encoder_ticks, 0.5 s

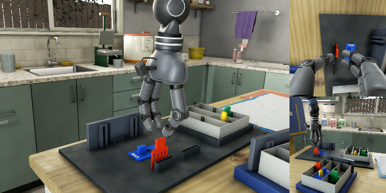R joints 116 41 -115 120 -70 14 61, 656 -176 122, -2 7 -100, -29 96 7, 23, tips 0 -23 177, 15 22 178, -15 22 178. Torso joints 704. Camera 415 -683 333, 35 90 -25, 93 -36 2
3364,2511,737,3414,1252,2211,2744,23,0,-23,177,15,22,178,-15,22,178,704

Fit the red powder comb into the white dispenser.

3344,2507,721,3413,1272,2185,2743,17,0,-18,177,15,17,178,-15,18,178,705
